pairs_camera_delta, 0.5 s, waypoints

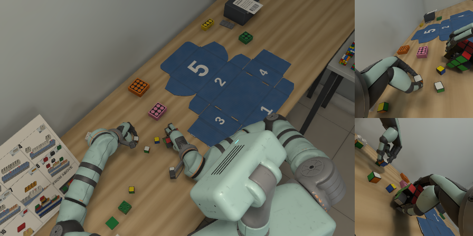R -20 72 1307, -21 1 98, -36 -93 -7, 50, tips 11 9 104, 20 71 105, 5 71 105. L -151 73 1305, 40 46 79, 4 85 -52, 7, tips 13 -25 104, 14 -51 106, 5 -37 58. Base. Camera 1185, -1 -54 -84

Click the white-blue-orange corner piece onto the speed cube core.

R: position x=+2 y=+14 z=+14 rotation rx=+0.9 ry=+0.0 rz=+0.0 grip=-15 thumb thumb_x=+6 thumb_y=+49 thumb_z=-19 index index_x=-2 index_y=-27 index_z=-6 middle middle_x=-1 middle_y=-28 middle_z=-9 | L: position x=-7 y=+16 z=-22 rotation rx=+2.0 ry=-17.9 rz=+25.9 grip=-7 thumb thumb_x=+1 thumb_y=-11 thumb_z=-3 index index_x=+2 index_y=+11 index_z=-4 middle middle_x=+0 middle_y=+0 middle_z=-3 | base forward=+0 left=+0 turn_left=+0.0
